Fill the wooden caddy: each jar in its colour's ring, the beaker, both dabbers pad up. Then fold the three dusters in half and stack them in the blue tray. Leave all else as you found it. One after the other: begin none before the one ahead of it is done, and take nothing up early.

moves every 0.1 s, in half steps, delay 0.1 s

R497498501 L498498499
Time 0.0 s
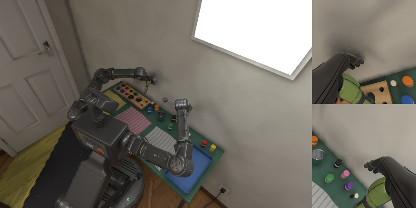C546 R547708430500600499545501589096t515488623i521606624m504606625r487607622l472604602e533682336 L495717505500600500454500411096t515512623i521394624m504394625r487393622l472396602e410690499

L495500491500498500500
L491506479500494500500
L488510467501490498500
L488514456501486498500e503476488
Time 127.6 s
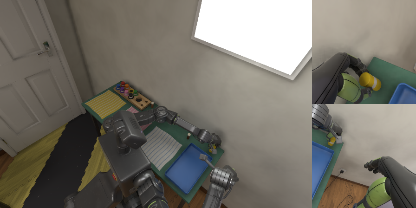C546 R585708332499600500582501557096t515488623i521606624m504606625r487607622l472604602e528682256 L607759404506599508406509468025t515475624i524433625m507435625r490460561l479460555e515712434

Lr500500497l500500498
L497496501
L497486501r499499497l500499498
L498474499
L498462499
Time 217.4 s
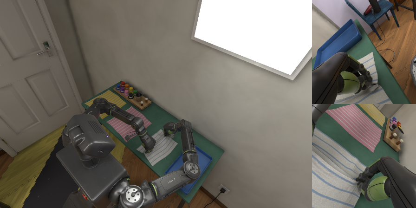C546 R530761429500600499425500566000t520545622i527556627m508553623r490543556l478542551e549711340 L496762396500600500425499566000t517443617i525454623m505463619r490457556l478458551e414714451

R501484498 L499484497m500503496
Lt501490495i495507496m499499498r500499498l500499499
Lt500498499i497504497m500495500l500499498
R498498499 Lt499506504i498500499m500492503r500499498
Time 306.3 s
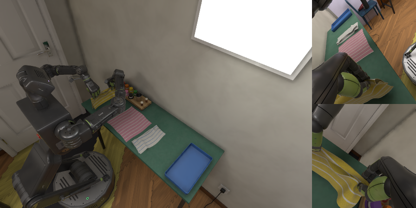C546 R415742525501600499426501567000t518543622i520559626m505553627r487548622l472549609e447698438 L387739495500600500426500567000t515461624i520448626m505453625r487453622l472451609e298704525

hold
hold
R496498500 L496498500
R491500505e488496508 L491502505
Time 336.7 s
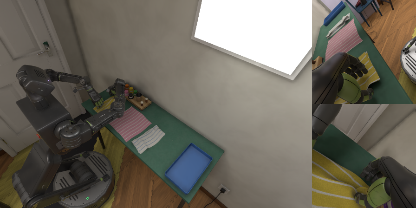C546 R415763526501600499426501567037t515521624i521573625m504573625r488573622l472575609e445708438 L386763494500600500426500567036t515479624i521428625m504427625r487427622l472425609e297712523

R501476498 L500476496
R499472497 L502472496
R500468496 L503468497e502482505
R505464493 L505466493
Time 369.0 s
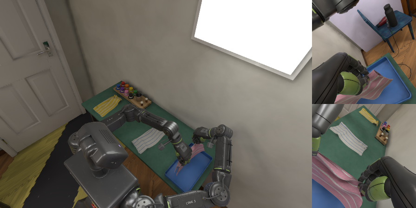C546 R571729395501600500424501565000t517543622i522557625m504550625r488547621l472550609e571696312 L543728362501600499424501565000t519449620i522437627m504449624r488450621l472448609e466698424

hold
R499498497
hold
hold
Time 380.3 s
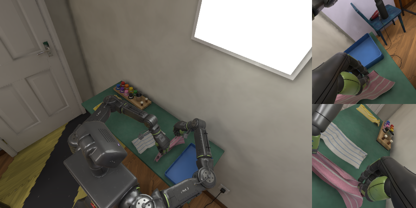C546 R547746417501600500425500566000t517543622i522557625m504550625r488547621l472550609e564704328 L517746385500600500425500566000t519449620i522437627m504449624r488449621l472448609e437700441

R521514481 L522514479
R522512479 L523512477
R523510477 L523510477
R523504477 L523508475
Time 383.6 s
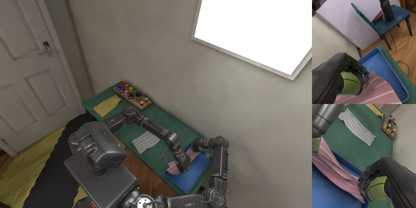C546 R576752391500600500425500566000t517543622i522557625m504550625r488547621l472550609e570707308 L547751359500600500425500566000t519449620i522437627m504449624r488449621l472448609e468702421

R516502483e502494490 L516504483
R516506483 L516504483
R514506487 L515504485
R512504488 L513506486
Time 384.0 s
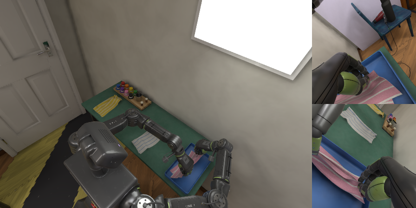C546 R579753388500600500425500566000t517543622i522557625m504550625r488547621l472550609e571706306 L551753356500600500425500566000t519449620i522437627m504449624r488449621l472448609e472703417

R512502488 L509504489
R509502489 L508502492
L504500495
R498500499
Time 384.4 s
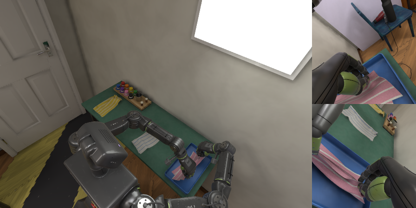C546 R582754386500600500425500566000t517543622i522557625m504550625r488547621l472550609e571707305 L553754354500600500425500566000t519449620i522437627m504449624r488449621l472448609e474704414

hold
hold
R499500497 L499502497
R502504496 L502506494
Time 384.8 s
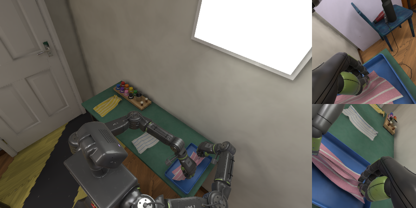C546 R582754386500600500425500566000t517543622i522557625m504550625r488547621l472550609e571707305 L553754354500600500425500566000t519449620i522437627m504449624r488449621l472448609e474704414

R504508495 L506508492
R504510495 L508510492
R504512495 L508512492
R502512494 L506512492
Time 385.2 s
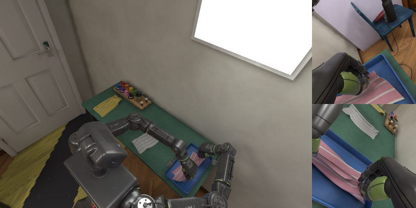C546 R583757385500600500425500566000t517543622i522557625m504550625r488547621l472550609e571708305 L555757352500600500425500566000t519449620i522437627m504449624r488450621l472448609e476706411

R502512494 L508512492
R505512493 L508512492
R504512495 L506512492
R502512494 L505514493
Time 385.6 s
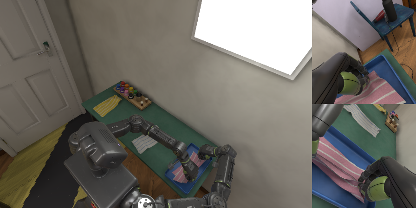C546 R585760383500600500425500566000t517543622i522557625m504550625r488547621l472550609e570710305 L558760351500600500425500566000t519449620i522437627m504449624r488450621l472448609e477708409

R502510494 L504512495
R502508494 L503510493
R502506496 L502508494
R501506498 L502506496
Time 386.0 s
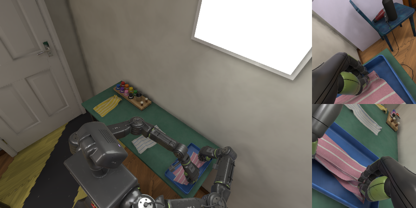C546 R586763382500600500425500566000t517543622i522557625m504550625r488547621l472550609e570711304 L559763349500600500425500566000t519449620i522437627m504449624r488450621l472448609e478709407

L501502498
hold
hold
L496496500m500503498
R496494500t500506497i499494497m500500498r499506501l499505501 L495496502t498501500i499511496m500498500r499496501l499495500
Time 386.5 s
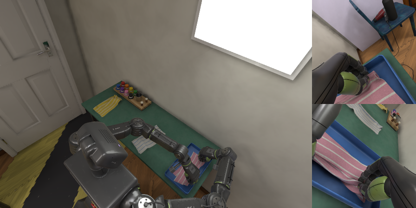C546 R586764382500600500424500566000t517543622i522557625m504550625r488547621l472550609e570711305 L560764349500600500425500566000t519449620i522437627m504449624r488450621l472448609e478710406

Rt499492501i499505499m500511500r499517502l498512501 L495494502t497516504i499501498m500489501r499488501l499490501
R496494500t498481502i499512500m500518501r499520501l499518500 L495494502t496526505i499494499m500484501r500484500l500483500e498490504
R496494500t498479503i500513501m500515501r501514499l500515500 L495494502t497525503i500491499m500484500r501489500e498490504
R495492502t499486502i500509501m500511500r501508499l501509499 L494494504t499515501m500491500r500490500
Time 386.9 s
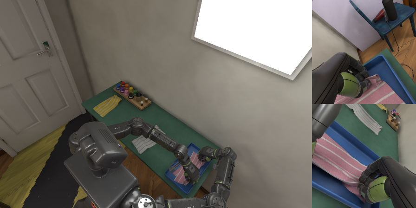C546 R586763383500600500425500566017t516532623i521565625m504563626r487564623l471564610e570711305 L559763350500600500425500566016t516467624i521435626m504437625r487437622l472435610e478708407

Rt500495500i500503500r501505499l501506499 L493494501t500505500i500497500m500494501l501495500
R495494502m500502500r500503500l501504499 L495494502r500496500
R496494500 L495494502m500499500
R496494500 L495494502m500501500
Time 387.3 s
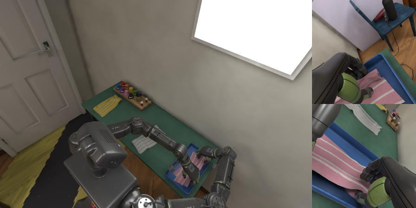C546 R585762383500600500424500566032t515524624i521570625m504570625r488570622l472572609e570710305 L558762350500600500425500566032t515476624i521430626m504429626r488429622l473428610e477708408

R496494500 L495494502
R495492502 L492492503
R495486502 L492486503
R494478504 L491480505
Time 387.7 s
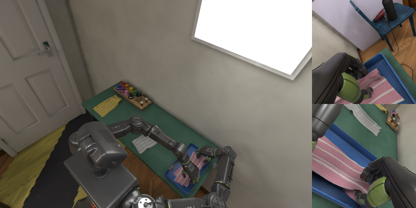C546 R585762383500600500425500566032t515524624i521570625m504570625r488570622l472573609e570710305 L557761351500600500425500566031t515476624i521430626m504430626r488429622l473428610e477707409

R492474503 L488474508
R491472505 L488472508
R491472505 L488472508
R489474506 L486474507
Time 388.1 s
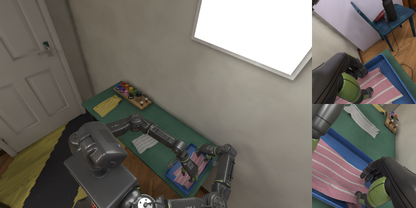C546 R584756384500600500425500566032t515524624i521570625m504570625r488570622l472573609e571708305 L556756352500600500425500566031t515476624i521430626m504430626r488429622l473428610e475704412

R491478505 L488480508
R495482502 L491484507
R496490500e502490501 L494490504
hold
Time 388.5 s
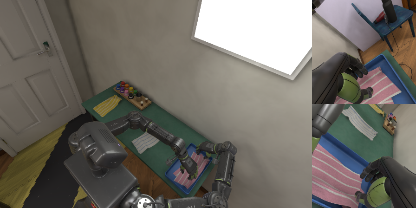C546 R583752385500600500425500566032t515524624i521570625m504570625r488570622l472573609e571706305 L554752354500600500425500566031t515476624i521430626m504430626r488429622l473428610e474703414

hold
hold
R496496505502500501500t500488501i500512500m500513500r500512500l500512500 L496498498499500497500t500510500i500490500m500489500r500490500l500489500
R494494508505500504500t500476501i500524500m500518501r500523500l499523498 L494498498497500497500
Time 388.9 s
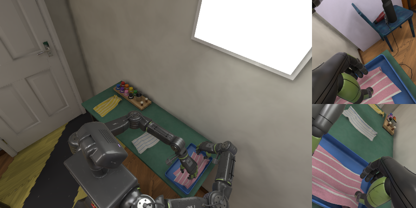C546 R583752386500600500425500566037t515521624i521573625m504572626r488573622l472575609e571706305 L554752354501600499425501566035t515478624i521428626m504428626r488427622l473425610e474703414

R495494511506500507500t500470500i500530500m500534500r500529501l499527494 L493498497497500497500
R495494511506500507500t500476498i500521499m500524500r500524500l500519493 L493496495496500494500i500497500l500498499
R495494513506500507500t500486498m500516499l501509495 L492498494494500493500
R494494515508500508500i500504499m500505499r500506499 L492498494494500493500t500501500
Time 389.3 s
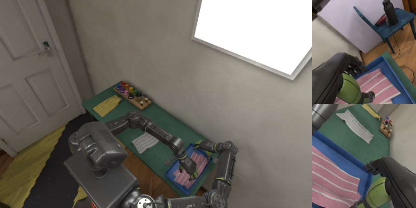C546 R582751389494600506425491565096t515489623i521600626m504605626r487605622l472602604e570707307 L553752353505600496425506565051t515486624i521420626m504419626r488420622l473418609e472705416

R493494517508500508500 L492498494494500493500
R494494515508500508500 L492498494494500493500
R494494515508500508500 L492498494494500493500
R494494515508500508500 L492498494494500493500
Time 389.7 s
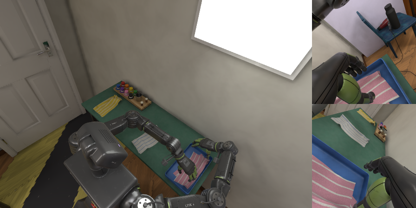C546 R581751392488599511425484565096t515488623i521604625m504606626r487606622l473601604e570708310 L552752351509599492425512565052t515487624i521420626m504419626r488419622l473417609e470707418

R493492517508500508500 L492498492494500493500
R495494517508500508500 L492498494494500493500
R493494517507500509500 L492498494494500493500
R493494517507500509500 L492498494495500491500e493506506
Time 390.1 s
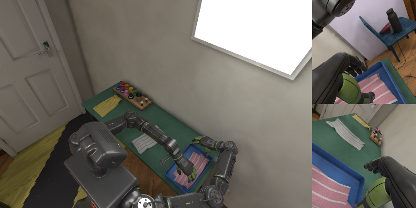C546 R580750397481597517427474563096t515488623i521604625m504606626r487606622l473601604e569710313 L551752350515598487426520564052t515487624i521420626m504419626r488419622l473417609e468709420

R494494515508500508500 L492498494494500493500e491506507
R494496515508500508500 L492500494494500493500e491512505
R494502515506500507500 L492506492494500493500e492516503
R494510515506500507500 L492514492496500494500
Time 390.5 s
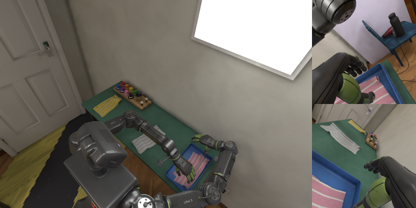C546 R579750400475595521429468562096t515488623i521604625m504606626r487606622l473601604e567711317 L550753348520597483427526563052t515487624i521420626m504419626r488419622l473417609e466712421

R495516513 L493518495497500497500
R497522507 L493520495
R498522506 L494516498
R498518504 L494514498
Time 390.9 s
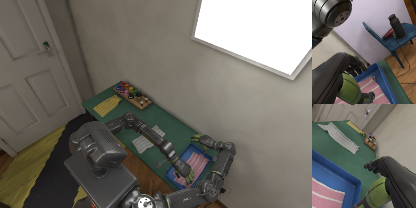C546 R579755402474594523429465562096t515488623i521604625m504606626r487606622l473601604e565713320 L549757347521596482427527563052t515487624i521420626m504419626r488419622l473417609e465715421

R497512503 L494510498
R497508501 L496506498
L498502499
R496498500
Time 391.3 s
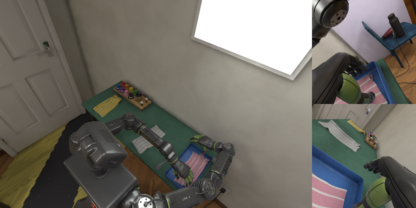C546 R579757403474594523429465561096t515488623i521604625m504606626r487606622l473601604e565714322 L549759347521596482427527563052t515487624i521420626m504419626r488419622l473417609e464716421

hold
hold
R498498499
hold
hold
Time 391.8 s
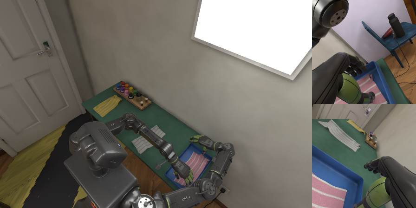C546 R579757403474594523429465562096t515488623i521604625m504606626r487606622l473601604e565714322 L549759347521596482427527563052t515487624i521420626m504419626r488419622l473417609e465716421

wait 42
R496500500
R496504500
R496508500
R497508501
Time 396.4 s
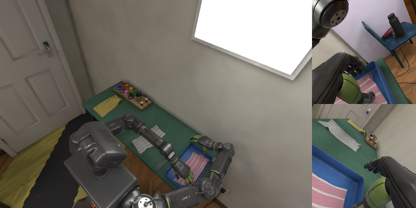C546 R578758403474594523429465562096t515488623i521604625m504606626r487606622l473601604e564715322 L549759347521596482427527563052t515487624i521420626m504419626r488419622l473417609e465716421

R497508503
R496508500
R496506498
R496504498
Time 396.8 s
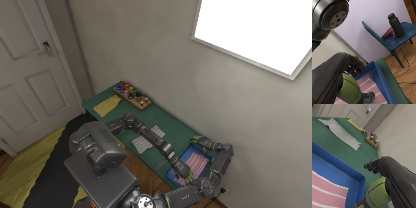C546 R578761403474594523429465561096t515488623i521604625m504606626r487606622l473601604e564715323 L549759347521596482427527563052t515487624i521420626m504419626r488419622l473417609e465716421

R496504500
hold
R498502499
R498502499
